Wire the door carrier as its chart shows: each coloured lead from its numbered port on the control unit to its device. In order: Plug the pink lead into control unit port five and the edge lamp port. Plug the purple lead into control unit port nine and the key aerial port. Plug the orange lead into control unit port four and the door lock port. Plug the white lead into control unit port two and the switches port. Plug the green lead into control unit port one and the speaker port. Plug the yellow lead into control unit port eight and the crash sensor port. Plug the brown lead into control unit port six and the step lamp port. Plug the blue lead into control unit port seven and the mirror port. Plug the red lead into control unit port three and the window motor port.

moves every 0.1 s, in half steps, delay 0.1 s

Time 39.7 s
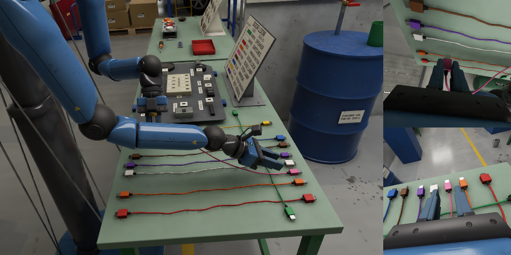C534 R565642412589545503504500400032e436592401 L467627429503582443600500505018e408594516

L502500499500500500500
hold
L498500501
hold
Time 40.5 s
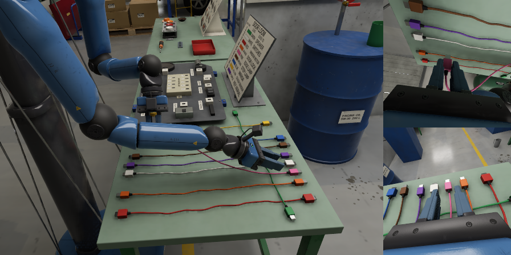C534 R569644412587548503504500400032e446589402 L467627429503582443600500505018e407594516

R541532503500498510500
R521526502499498506500
R504520499500500503500
R497512500
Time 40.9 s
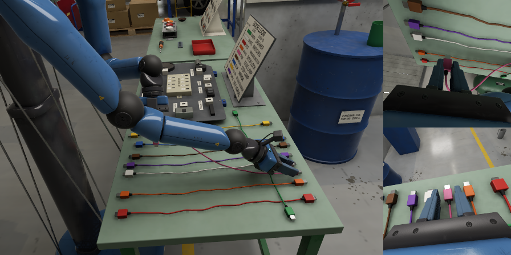C534 R577651412584554504505500400032e456584403 L467628429503582443600500505018e408594516

hold
hold
R501500502500500500468
hold
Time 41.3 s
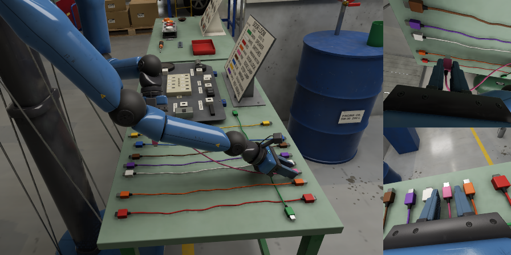C534 R577652412584554504505500400032e457583403 L467628429503582443600500505018e407594516

hold
hold
hold
hold
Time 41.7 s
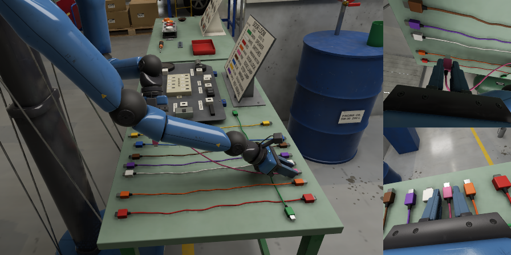C534 R577652412584554504505500400018e457583403 L467628429503582443600500505018e408594516

hold
hold
hold
R477482499501500494500 L500500500
R456466497502502489500 L502500499502500499500
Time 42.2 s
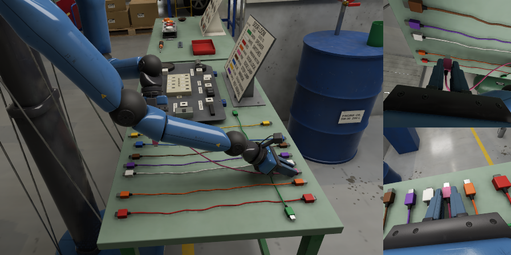C534 R577652412584554504505500400018e454585403 L467628429503582443600500505018e408594516

R454462494509508491500 L507500500502502496500
R466462490514512500500 L514500500505504494500
R485472486521518509500 L526502499510504493500
R502484486527524518500 L536502499513504491500
